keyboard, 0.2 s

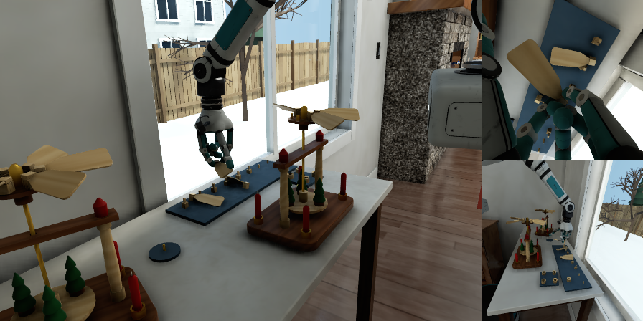R -88 298 922, -1 100 -2, -38 1 93, 90, tips 0 -124 123, 11 -3 149, -8 -10 124, 13 -17 93, -14 -3 150. Base. Camera 423, -2 31 95, 100 5 0

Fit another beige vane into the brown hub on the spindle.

> d11 r28 s21 e16
